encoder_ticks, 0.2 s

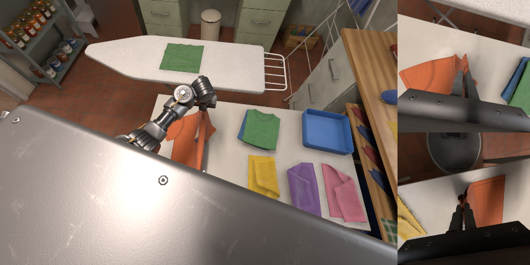R joints 8 2 -80 105 5 -101 60, 209 69 896, 13 3 -99, -25 97 0, 6. L joints 20 3 -16 84 -29 -88 57, 566 172 915, 28 6 -96, 22 -98 0, 7. Torso joints 945. Base. Camera 108 23 1620, 41 16 -90, 36 -93 0
2135,2067,1143,3238,2101,899,2735,6,2278,2088,1860,3005,1722,1051,2697,7,945,0,0,2048

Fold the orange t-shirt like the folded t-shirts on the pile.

2152,2047,1113,3250,2103,869,2771,7,2268,2085,1886,3037,1711,1029,2684,7,945,0,0,2048
